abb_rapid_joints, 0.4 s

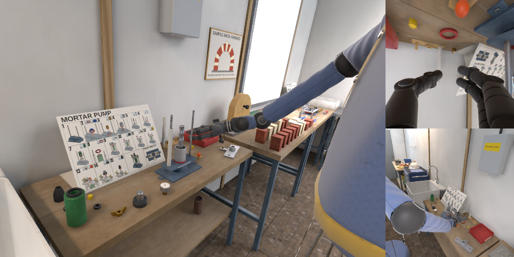R joints 61 70 -108 97 24 1 -15, 820 -440 131, 82 46 -34, -49 87 2, 32, tips 0 -28 177, 15 27 178, -15 26 178. Torso joints 808. Base. Camera 148 402 528, 59 -74 -33, -76 -65 9
MoveAbsJ [60.9,70.4,-107.9,97.5,23.6,1.1,-15.2], vmax, fine, tool0;
g_MoveTo 32.2;
Set_thumb [0.0,-28.1,177.1];
Set_index [15.2,26.8,178.1];
Set_middle [-15.2,26.4,178.4];
Set_torso [807.9];
Set_base [0.0,0.0,0.0];

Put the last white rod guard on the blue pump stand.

MoveAbsJ [63.1,61.4,-106.1,82.2,20.9,10.6,-11.9], vmax, fine, tool0;
g_MoveTo 32.1;
Set_thumb [0.0,-27.6,177.0];
Set_index [15.2,26.0,178.0];
Set_middle [-15.2,26.3,178.3];
